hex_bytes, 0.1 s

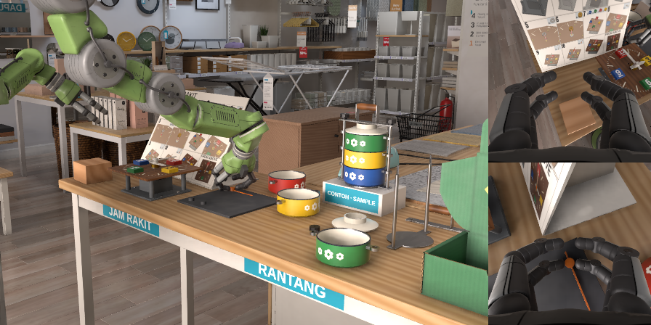R -40 444 1685, -24 79 57, 93 1 37, 14, tips 18 -15 131, 18 16 131, -18 16 131, -18 -16 131. L -461 256 1851, 72 64 26, 34 0 -94, 40, tips 18 28 146, 18 -28 146, -18 -28 146, -18 28 146. Base. Camera 462, 0 22 98, 100 0 0

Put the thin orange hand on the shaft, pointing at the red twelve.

800800800800800800ECB8007F97E78007E57E78007F07E68008187E6800800800800800800AE9800800800800800800800800800800800800800800800
